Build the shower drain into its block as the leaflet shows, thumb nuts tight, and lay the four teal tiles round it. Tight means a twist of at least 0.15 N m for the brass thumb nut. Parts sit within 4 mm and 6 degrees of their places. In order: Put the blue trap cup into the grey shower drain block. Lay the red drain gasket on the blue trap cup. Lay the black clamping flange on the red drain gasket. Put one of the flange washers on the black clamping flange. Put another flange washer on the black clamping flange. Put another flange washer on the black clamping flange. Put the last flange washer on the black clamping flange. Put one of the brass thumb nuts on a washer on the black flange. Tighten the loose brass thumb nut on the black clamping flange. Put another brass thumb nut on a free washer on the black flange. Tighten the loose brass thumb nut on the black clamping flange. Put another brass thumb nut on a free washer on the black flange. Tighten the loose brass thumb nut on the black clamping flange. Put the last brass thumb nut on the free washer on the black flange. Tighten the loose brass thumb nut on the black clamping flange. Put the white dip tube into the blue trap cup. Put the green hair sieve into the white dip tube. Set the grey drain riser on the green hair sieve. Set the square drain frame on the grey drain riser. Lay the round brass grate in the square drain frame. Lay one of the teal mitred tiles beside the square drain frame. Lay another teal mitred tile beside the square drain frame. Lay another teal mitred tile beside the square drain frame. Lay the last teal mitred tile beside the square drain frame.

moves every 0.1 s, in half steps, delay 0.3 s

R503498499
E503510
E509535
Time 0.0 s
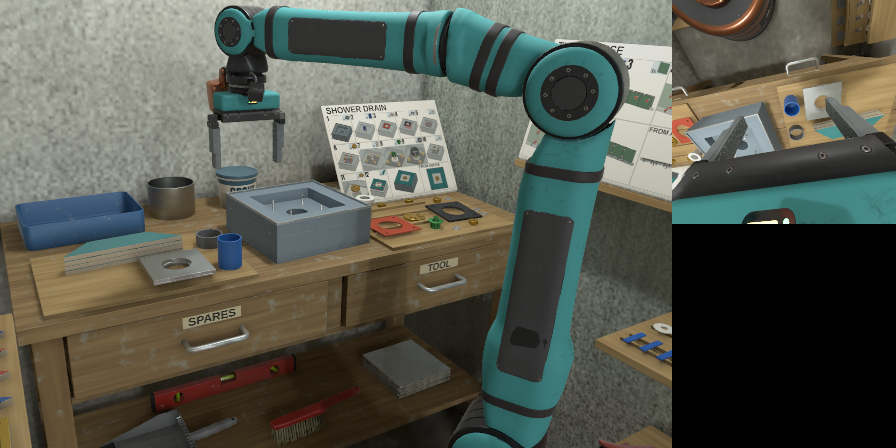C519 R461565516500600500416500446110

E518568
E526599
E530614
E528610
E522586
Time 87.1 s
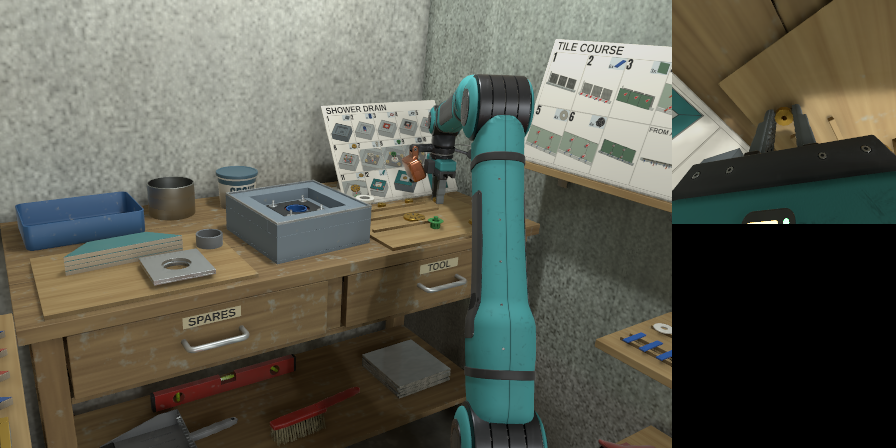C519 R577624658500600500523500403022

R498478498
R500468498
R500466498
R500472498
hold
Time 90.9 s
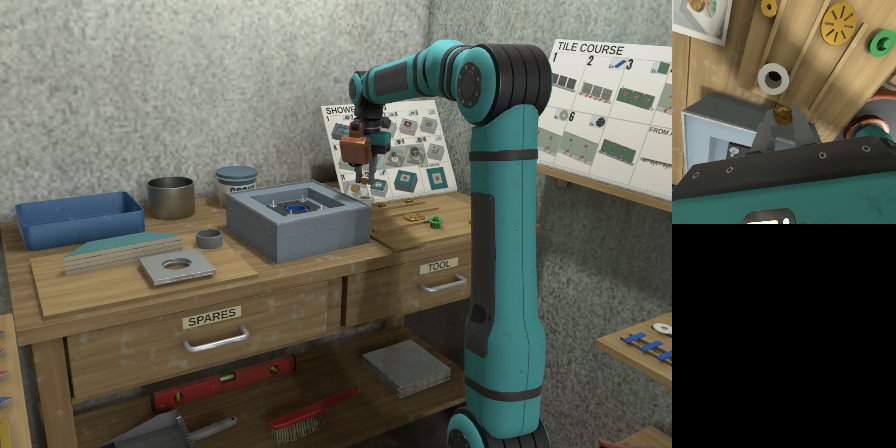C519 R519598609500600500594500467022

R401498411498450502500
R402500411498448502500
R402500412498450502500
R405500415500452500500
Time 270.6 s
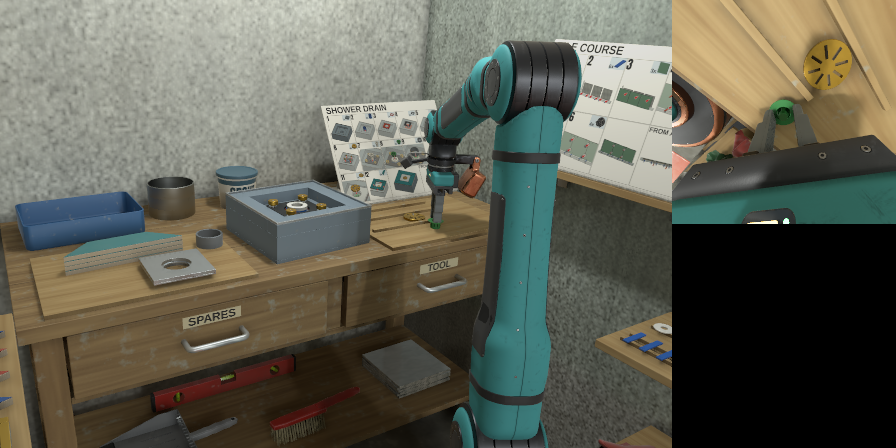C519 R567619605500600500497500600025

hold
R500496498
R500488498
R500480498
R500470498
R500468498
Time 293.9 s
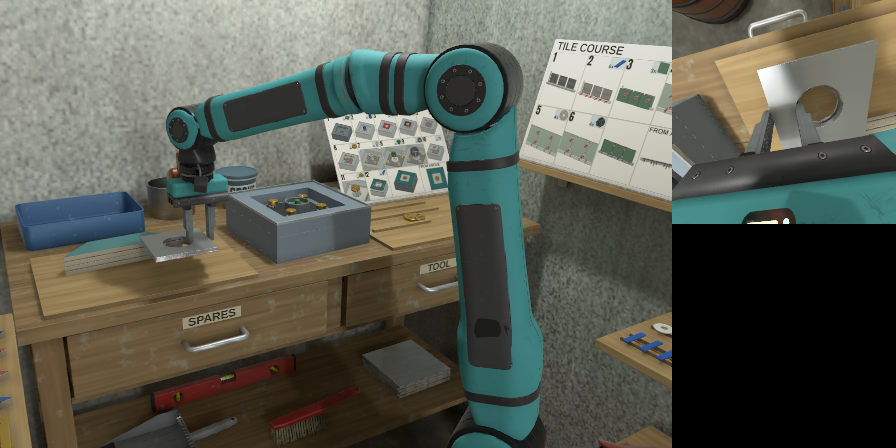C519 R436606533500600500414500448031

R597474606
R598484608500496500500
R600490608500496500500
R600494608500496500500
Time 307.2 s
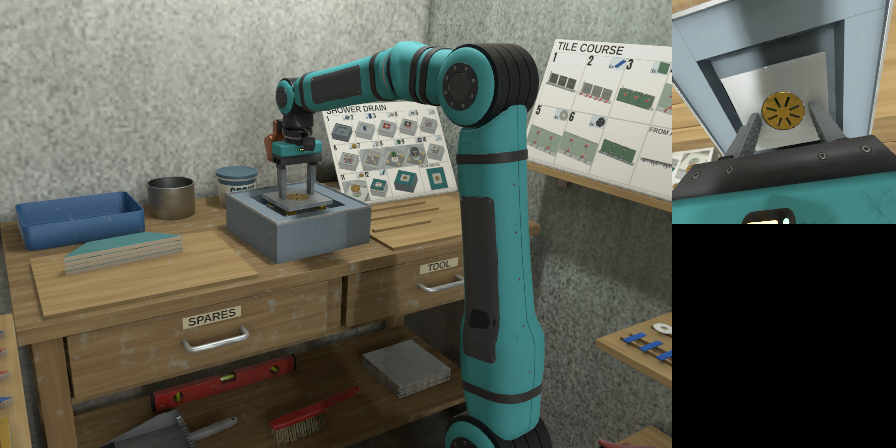C519 R479600587500600500417500444066

R388492437500594500500
R381494433500600500500
R380494432500604500500
R379496431500604500500
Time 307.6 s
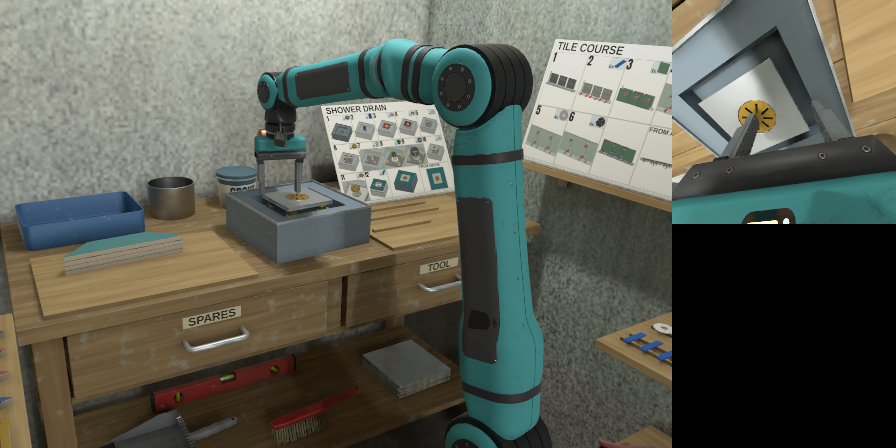C519 R466598580500600500402500479074

R377498430500604500500
R377498430500604502500
R377498430501602502500
R377498429499588503500
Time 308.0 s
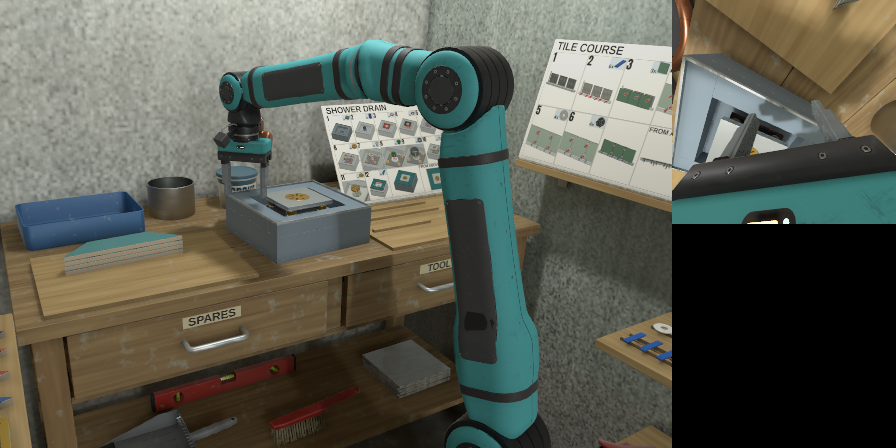C519 R447598569501600500406500534074

R377498428498570501500
R375498430499546501500
R373498429
R373502428
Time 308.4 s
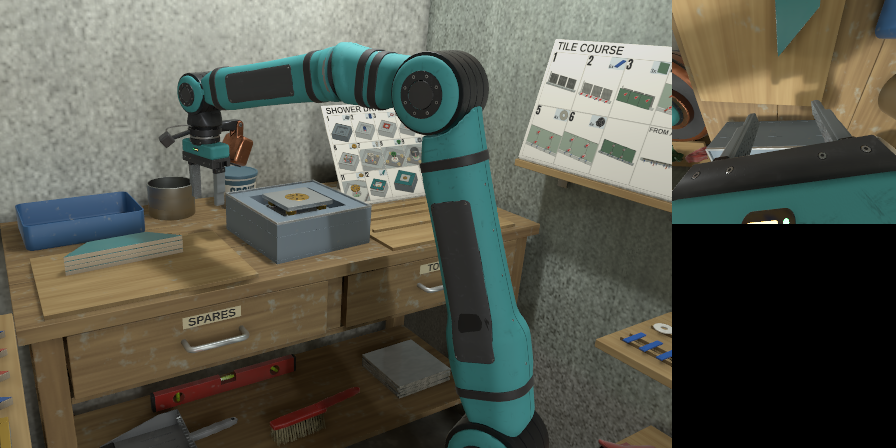C519 R427598559500600501433500575074

R374504428
R381512432
R394518439
R416528452
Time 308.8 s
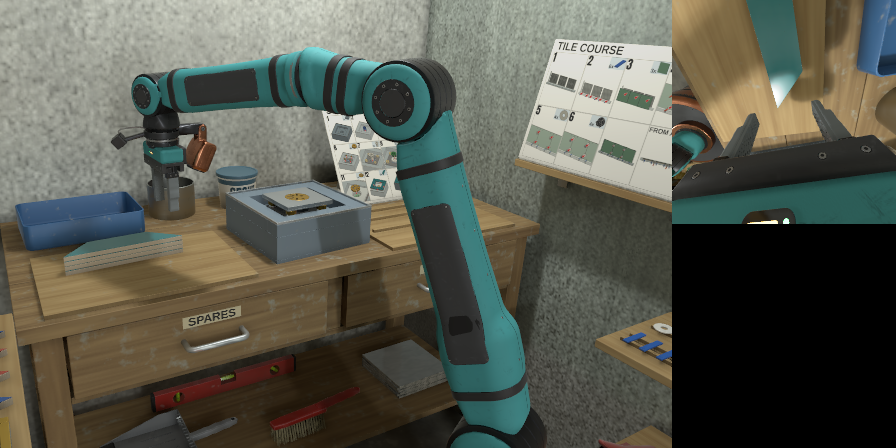C519 R410598549500600500442500581074

R443532467
R470524481
hold
R496502495
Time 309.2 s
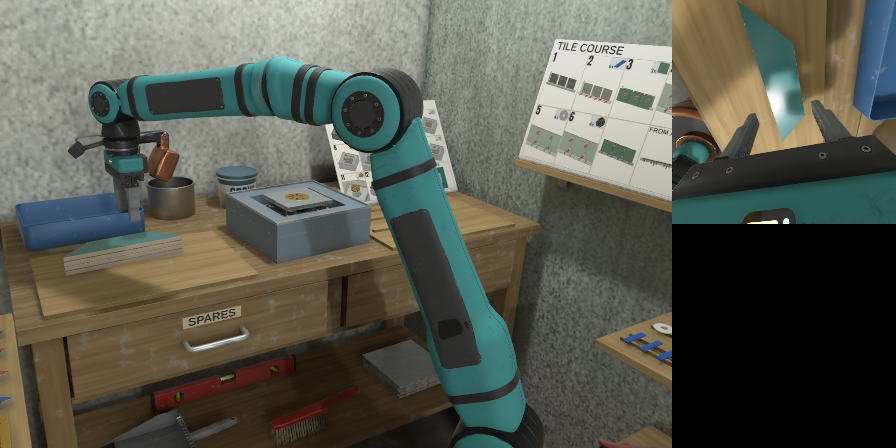C519 R392602540500600500442500581074

hold
hold
hold
hold
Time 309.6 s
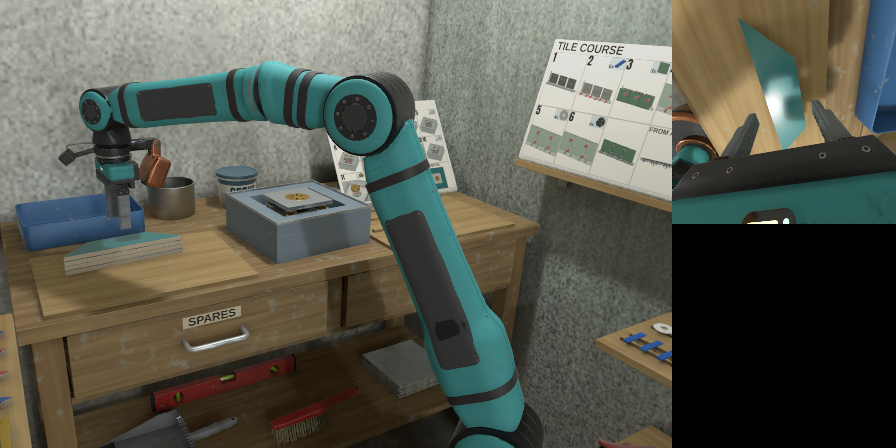C519 R391604538500600500442500581074

hold
R504496501
hold
hold
R504496501
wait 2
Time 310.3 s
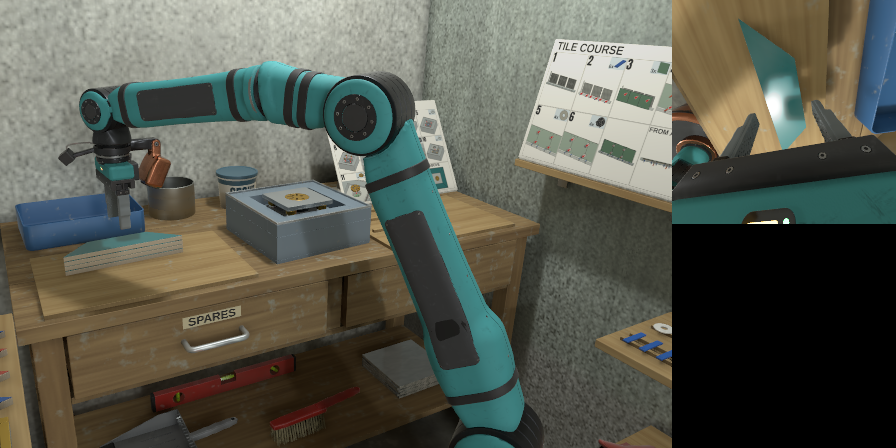C519 R391604538500600500442500581074

R503512500
R503528500
R503546500
R503554500
R503550500
R503540500
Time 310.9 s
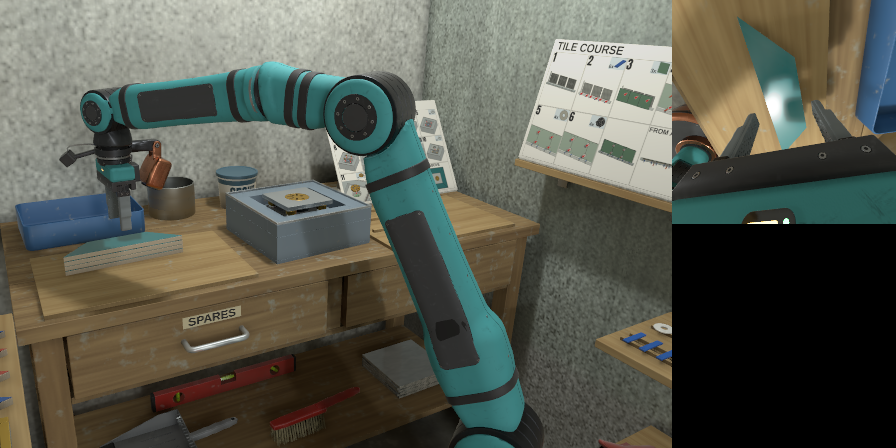C519 R391607539500600500442500581074

R503524500
hold
hold
hold
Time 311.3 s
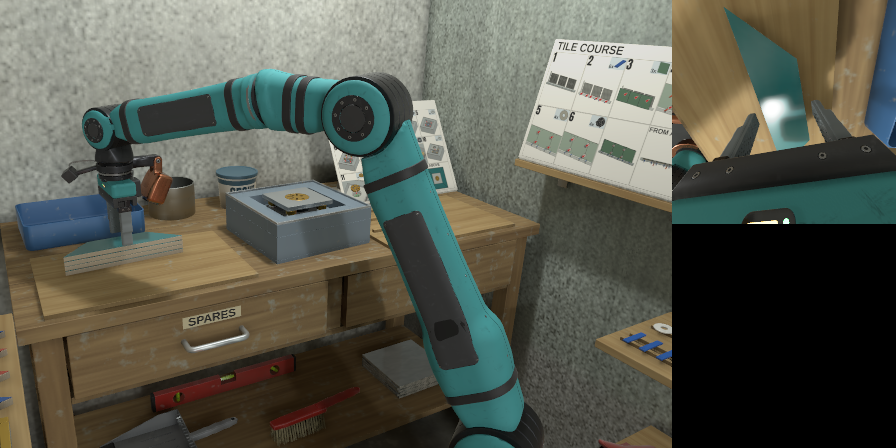C519 R391614539500600500442500581074

R503498500500500500474
hold
hold
hold
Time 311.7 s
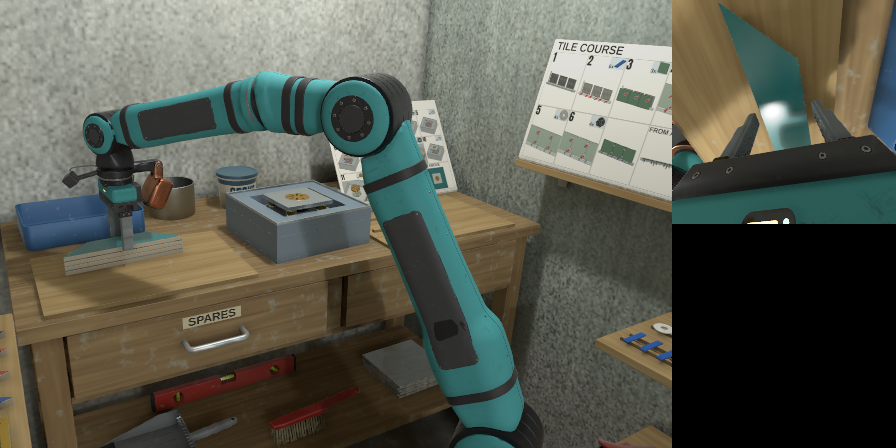C519 R391616539500600500442500581074

hold
R503496500
R503494500
R503486500
R503476500
R503468500
R503466500
R503472500
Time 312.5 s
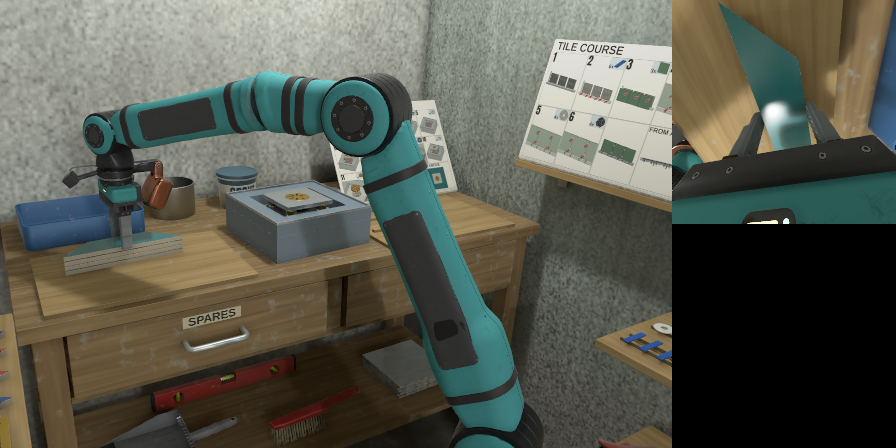C519 R391615539500600500442500581059

hold
hold
hold
hold
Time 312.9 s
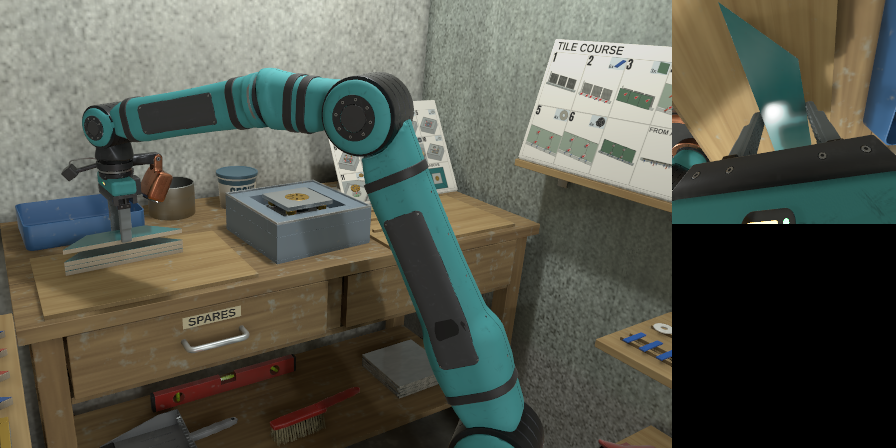C519 R391611539500600500442500581059

R506476502500496500500
R511456508500488500500
R530436524500466500500
R551430543500444500500
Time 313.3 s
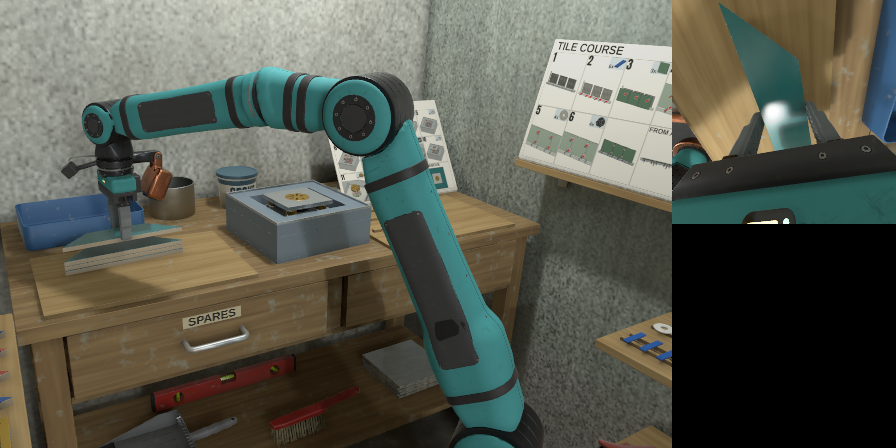C519 R391610539500600500441500581059

R570438559500422500500
R581452569500408500500
R586466574500400500500
R590476575501398502500
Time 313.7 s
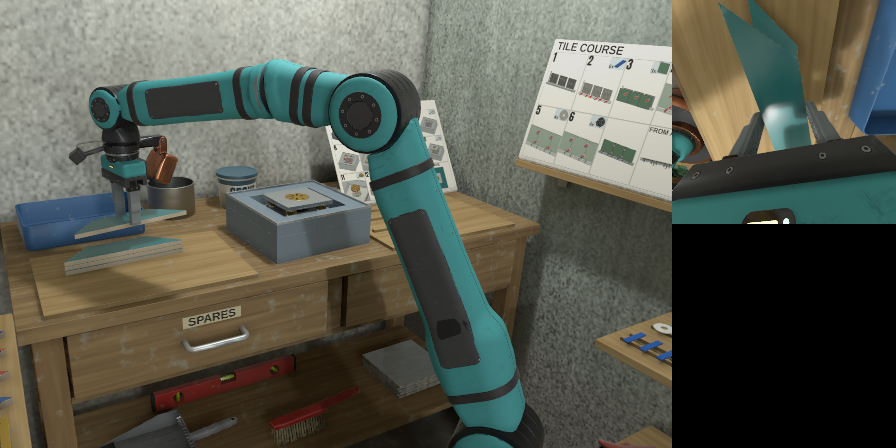C519 R397601544500600500424500565059

R589486577501396502500
R591490577500396500500
R589492577502396500500
R590494576502396500500
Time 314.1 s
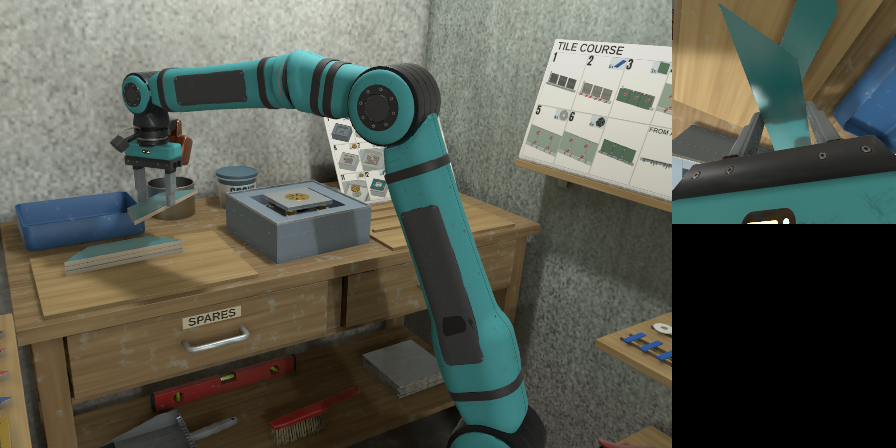C519 R410597556500600500401500516059

R589496577502396500500
R591494578500396500500
R591496578500396500500
R591496578500396500500
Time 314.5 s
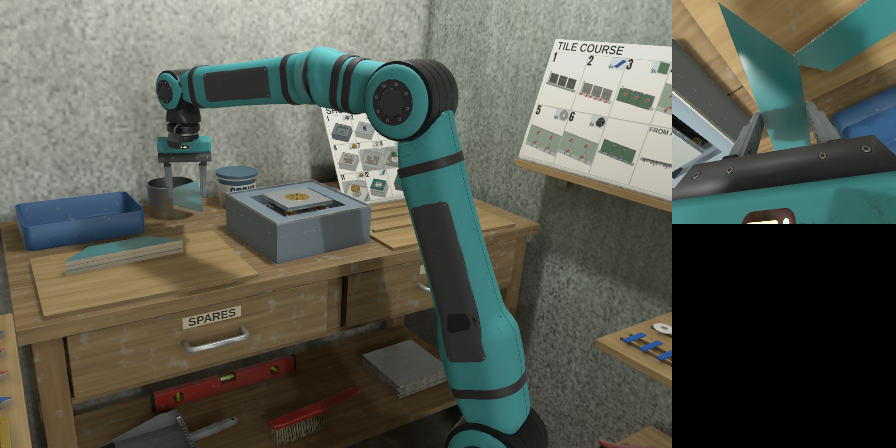C519 R423597568500600500408500461059

R590496576500396500500
R591494577501396499500
R590496576502396499500
R591496577502396499500
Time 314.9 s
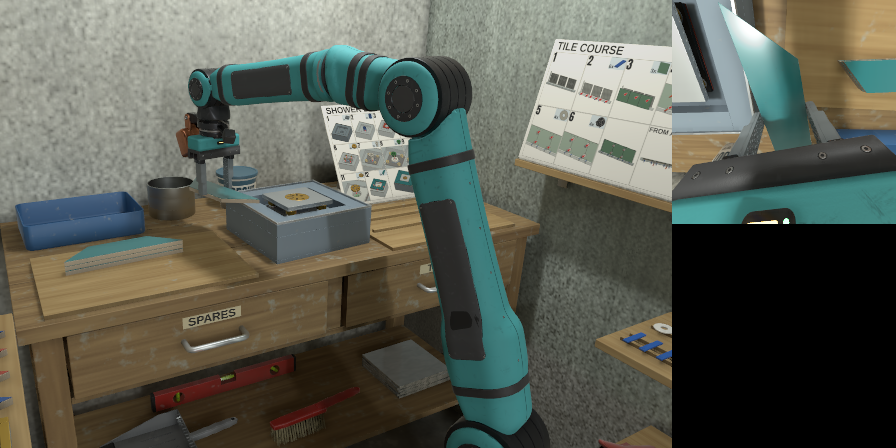C519 R437597580500600500443500418059

R590498577500396500500
R590498576500396500500
R586498574500400500500
R578500567500408500500
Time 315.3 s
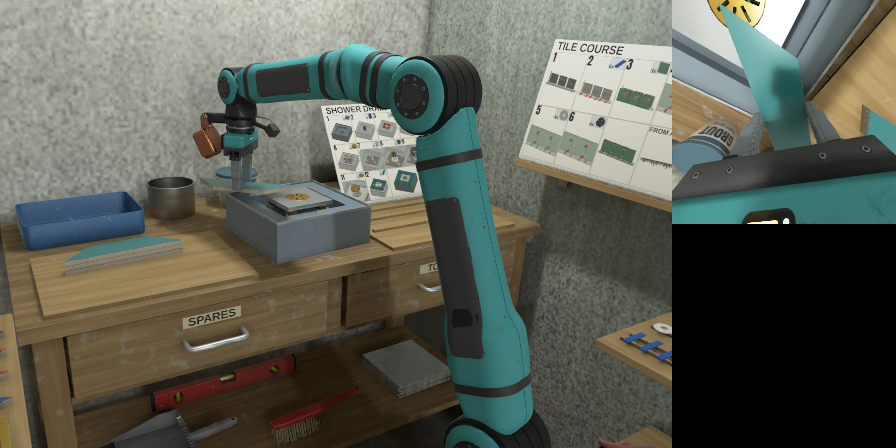C519 R450597592500600500495500400059

R565502554500424500500
R551504542501442498500
R532502525501464498500
R516500512
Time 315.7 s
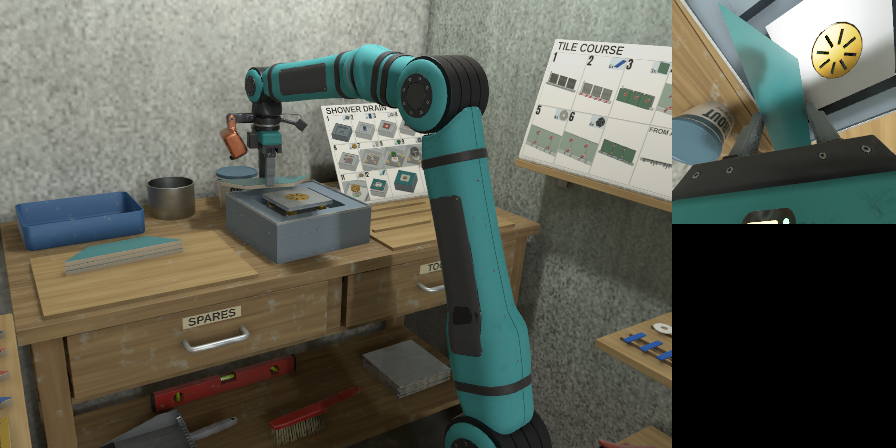C519 R461597602499600500540500408059

hold
hold
hold
hold
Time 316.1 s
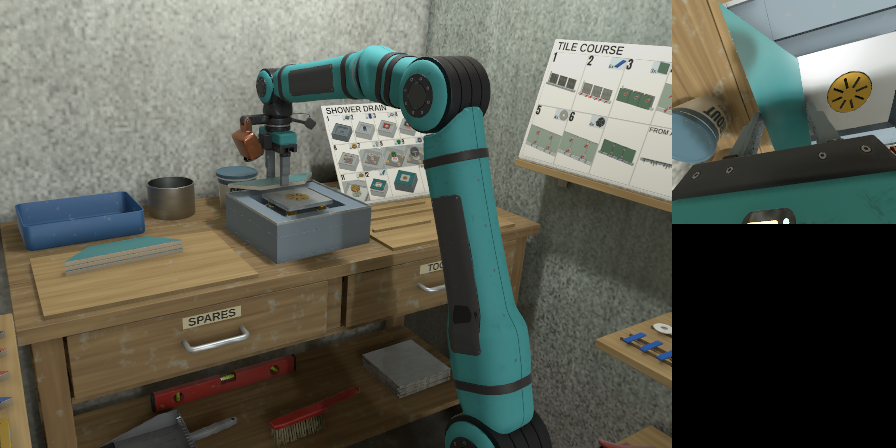C519 R466598606500600500558500418059

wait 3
R500496497
hold
hold
R501498498497500498500
R501500498492500494500
R501504498490500493500
R501506498490500493500
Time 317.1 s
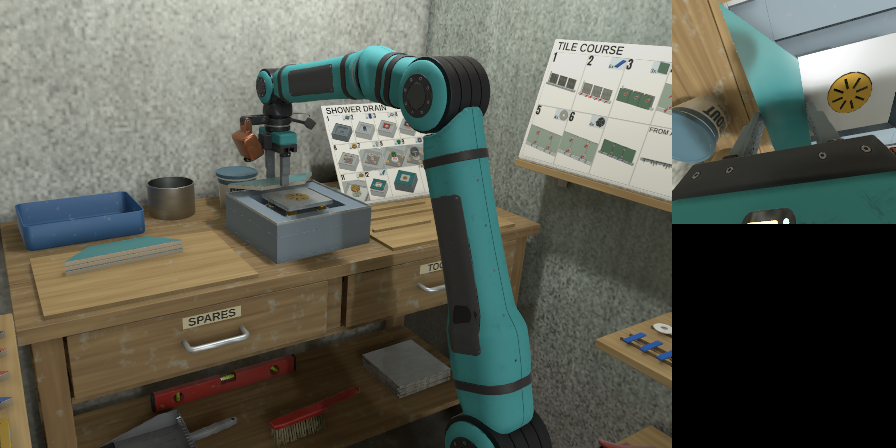C519 R466598606500600500558500418059

R501508498
R501510498
R501510498
R501510498
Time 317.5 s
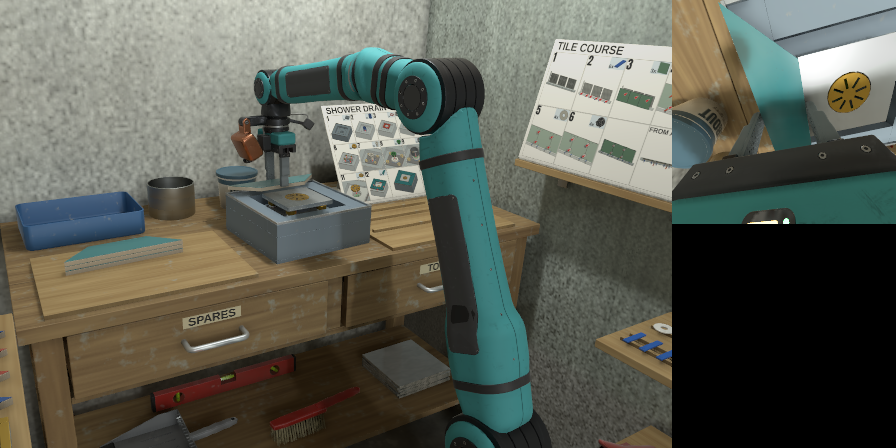C519 R466600606504600495558494419059

R501506498
hold
hold
hold
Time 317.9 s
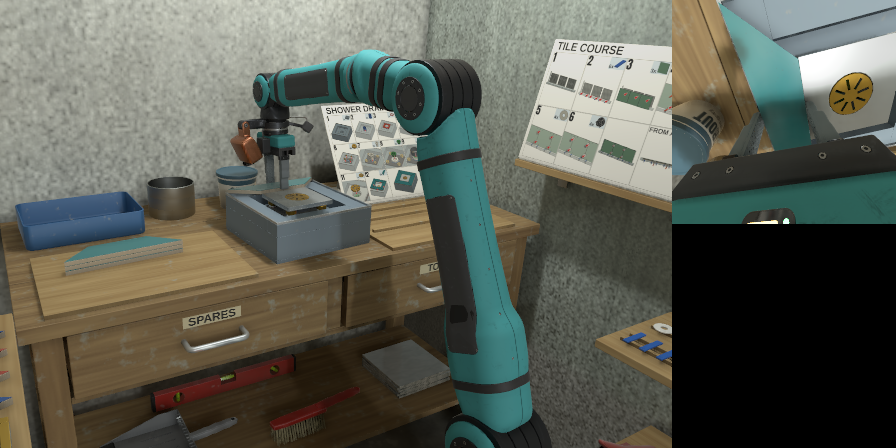C519 R466601606504600494558493419059

hold
R501498498500500500515
R501498498500500500509
hold
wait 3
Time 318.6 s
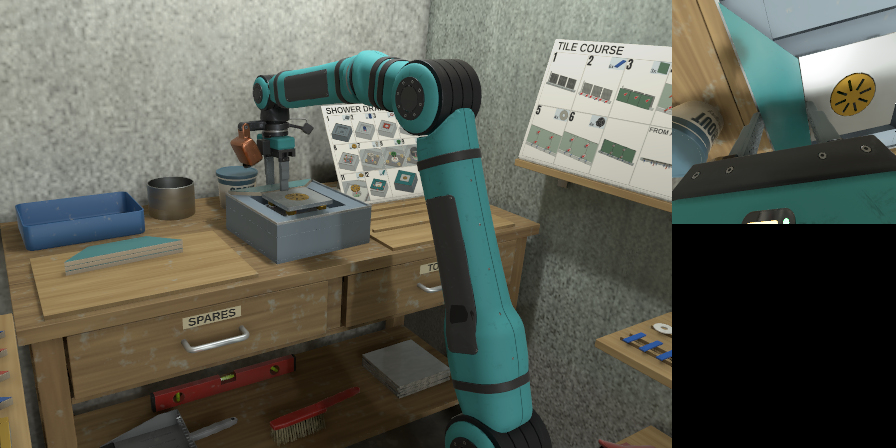C519 R466602606504600494558493419059

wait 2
R496482495
R488470486
R464466465502500501500
R438474442502500501506
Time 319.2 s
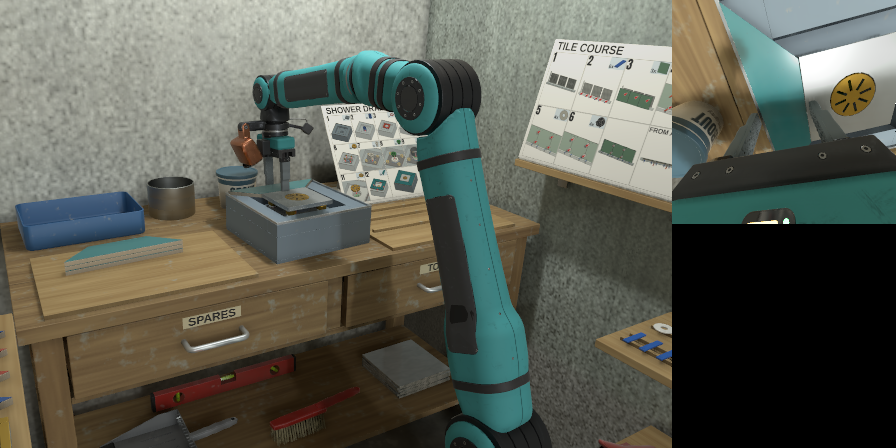C519 R466602606504600494558493419068

R415484420
R402490411502500501500
R395494403503500502500
R393496402
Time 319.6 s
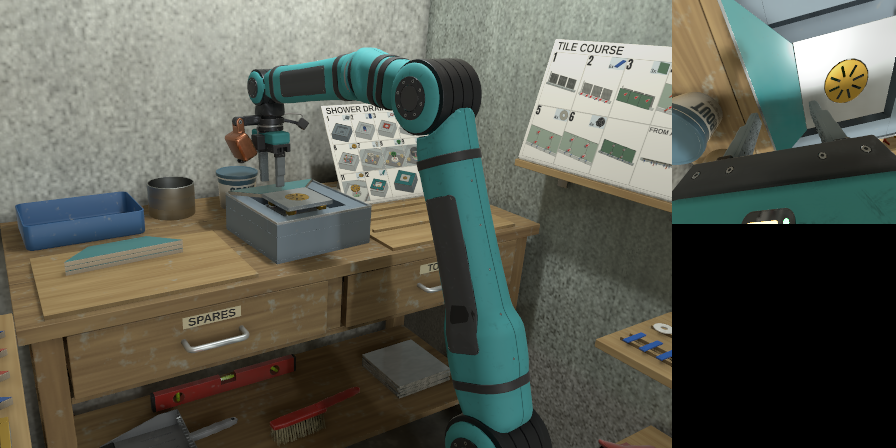C519 R460598600504600495558493419074

R392496399502500504500
R393496402
R393496402502500504500
R393498402
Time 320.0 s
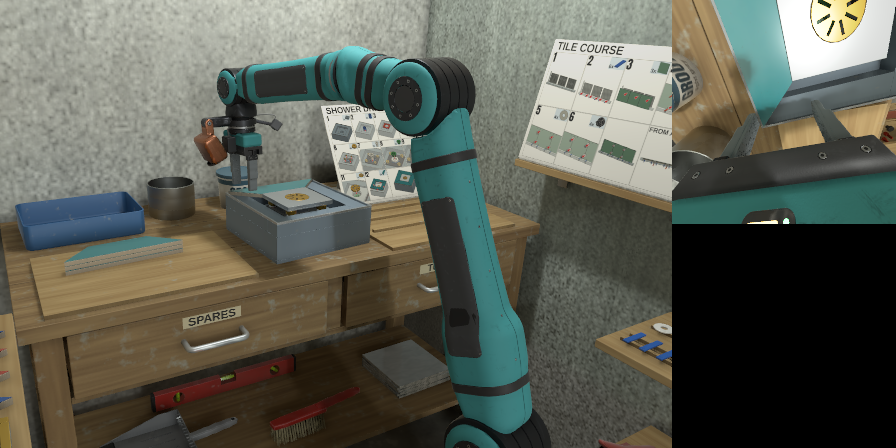C519 R444598586504600496558495419074

R394498401
R394498401502498504500
R393498402
R393500402
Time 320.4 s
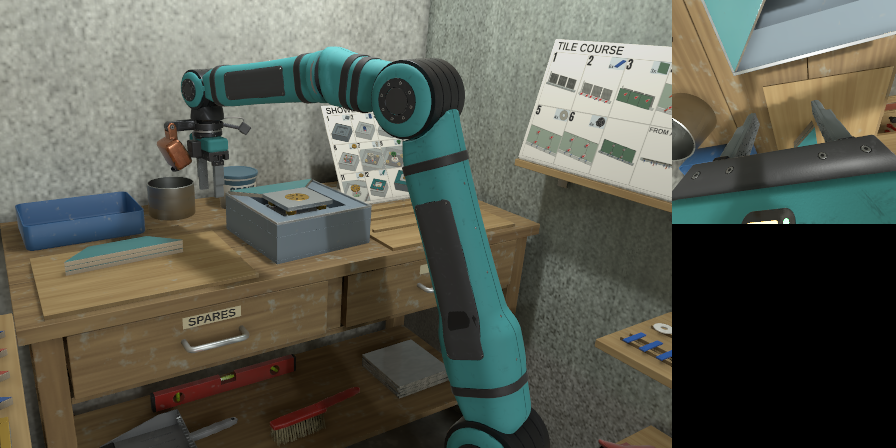C519 R427598571503600498558497418074

R393506402500500503500
R397510404502500504500
R403520408
R413530418
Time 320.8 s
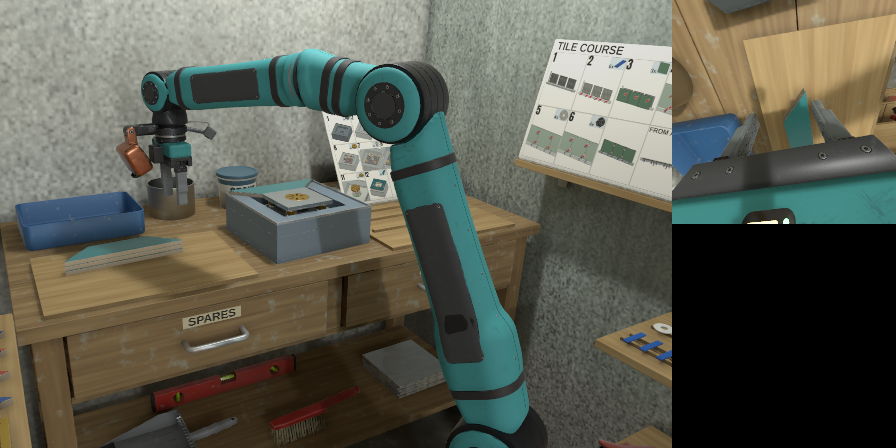C519 R412598558502600499558498419074

R434538438
R458540460
R478532479
hold
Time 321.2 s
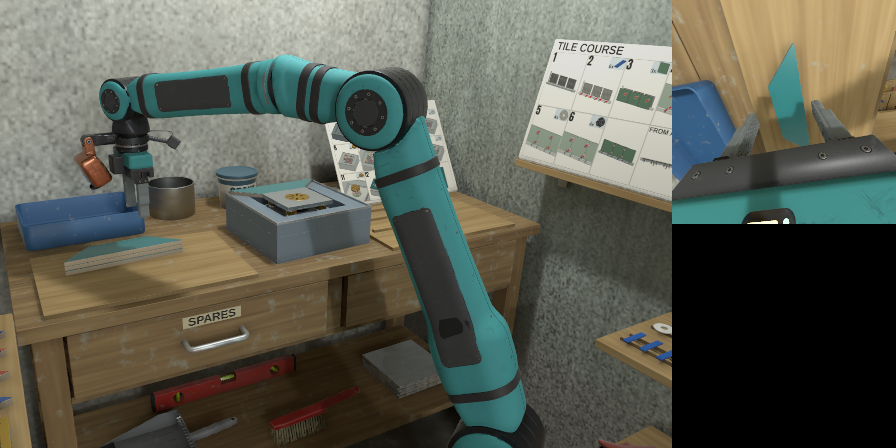C519 R395601542501600500558500419074

R498504496502500501500
hold
hold
hold
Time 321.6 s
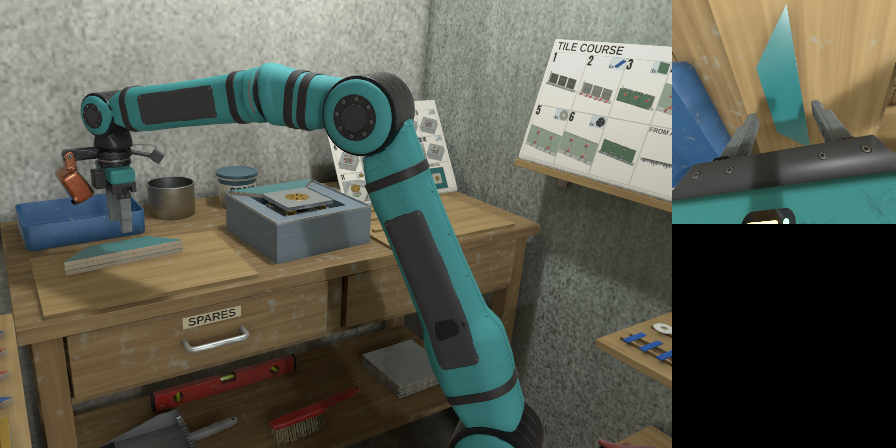C519 R391607539500600500558500419074

hold
hold
hold
R504496501
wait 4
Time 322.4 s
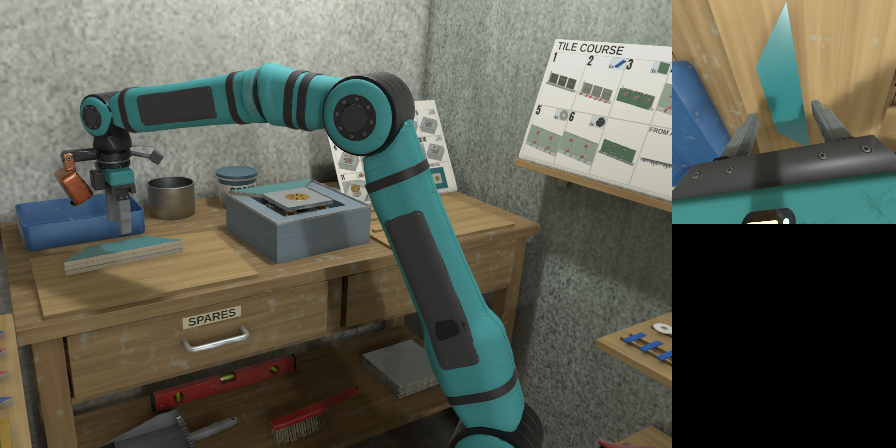C519 R391607539500600500558500419074

R503512500
R504528498
R504546498
R502554497
R502548497
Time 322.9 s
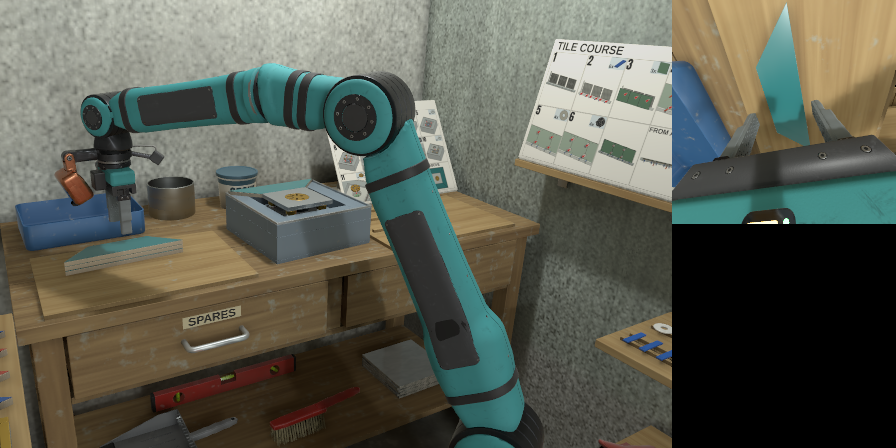C519 R391608539500600500558500419074

R504538498
R503524500
hold
hold
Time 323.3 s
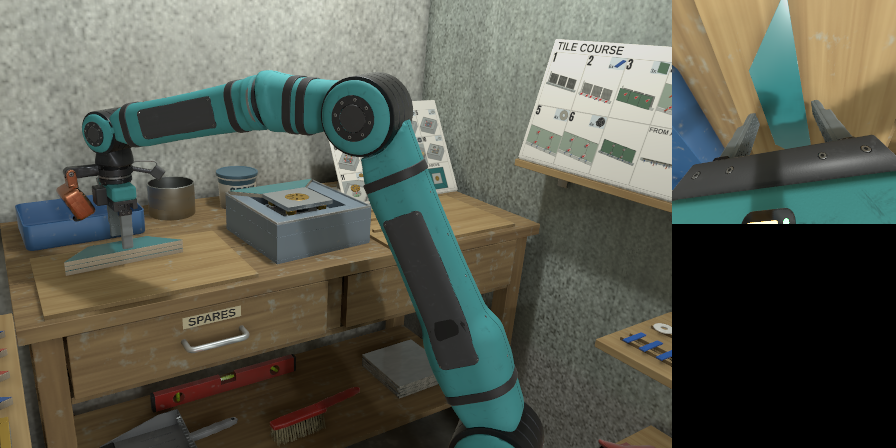C519 R391616538500600500558500419074

hold
R503498500500500500474
hold
hold
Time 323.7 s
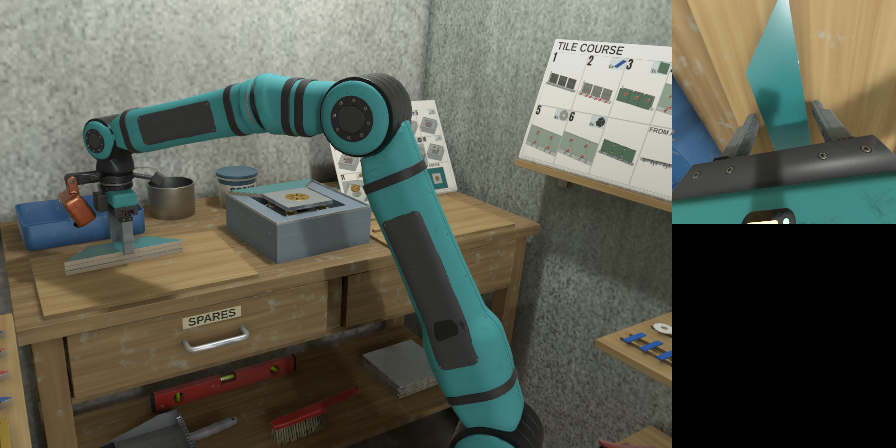C519 R391618538500600500558500419074

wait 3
R503494500
R503486500
R503476500
R503468500
R501466498
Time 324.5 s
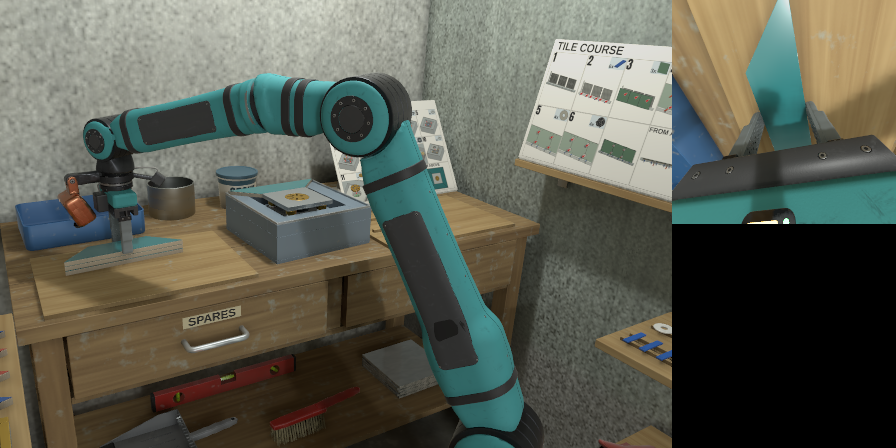C519 R391618538500600500558500419059

R501472498
hold
hold
hold
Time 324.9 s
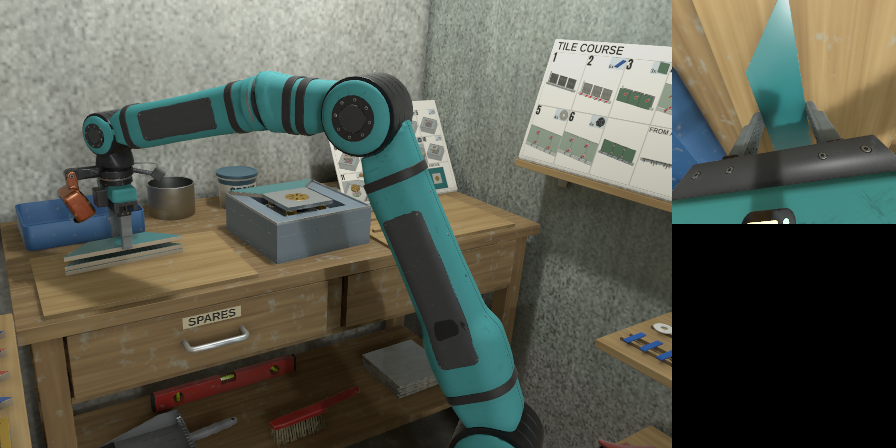C519 R391615538500600500558500419059

hold
R506474502499502502500
R514452505499506502500
R534430514499520502500
R558418526500536500500
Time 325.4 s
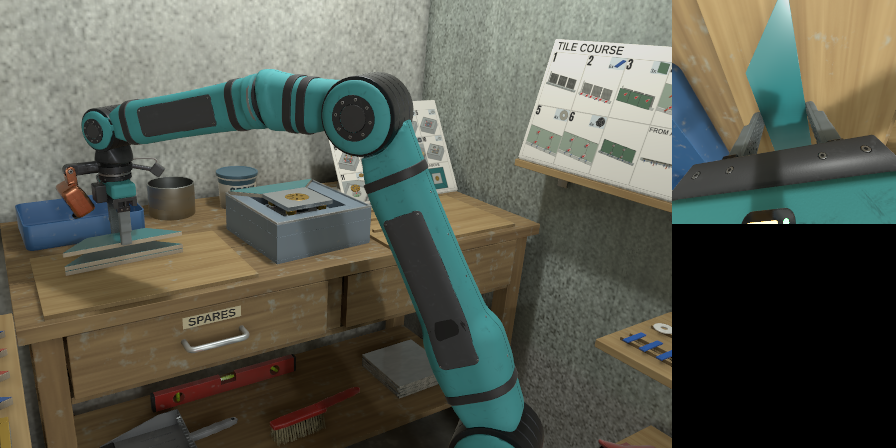C519 R391613538500600500558500419059

R586424541500554500500
R608438553500568500500
R624456560499576502500
R630472562498582499500
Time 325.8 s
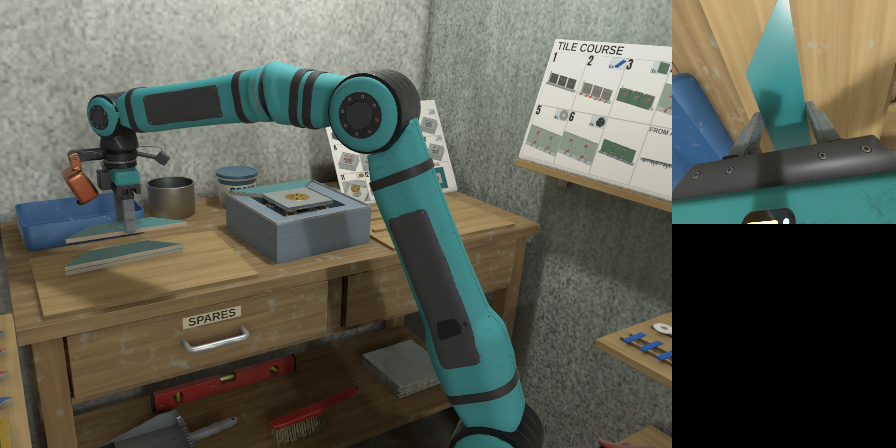C519 R396604541500600500549500413059

R634482564498584499500
R635490566498584500500
R635494566500584500500
R635496566500584500500
